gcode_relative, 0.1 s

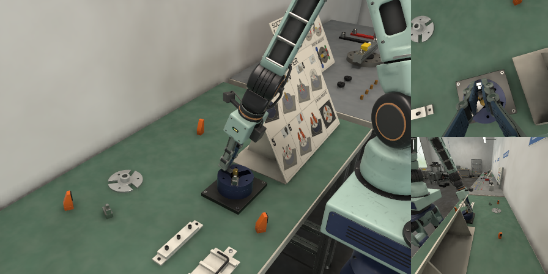R 426 47 939, 34 2 -94, 5 -100 -1, 11. Base. Camera -88 747 1573, 54 -64 -54, -76 -65 0

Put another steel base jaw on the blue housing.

G91 G1 X0.1 Y0.2 Z-1.9 A0.0 B0.0 C0.0 S0.0
